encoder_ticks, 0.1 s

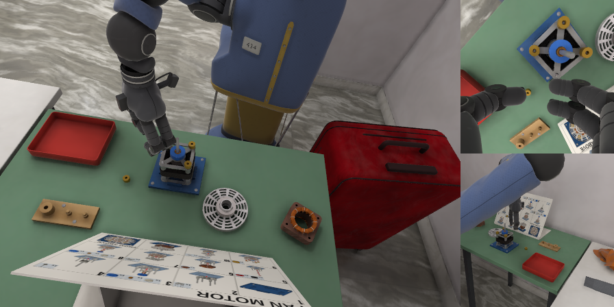R joints 138 37 -120 119 -73 33 112, 638 -183 155, 0 1 -100, 56 83 1, 28, tips 0 -26 158, 15 24 160, -15 25 160. Torso joints 443. Base. Camera 1002 61 688, -60 -7 -80, -29 95 13
3618,2469,685,3407,1220,2419,3317,28,0,-26,158,15,24,160,-15,25,160,443,0,0,2048

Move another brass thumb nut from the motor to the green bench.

3626,2447,722,3428,1222,2447,3315,28,0,-27,158,15,24,160,-15,24,160,443,0,0,2048
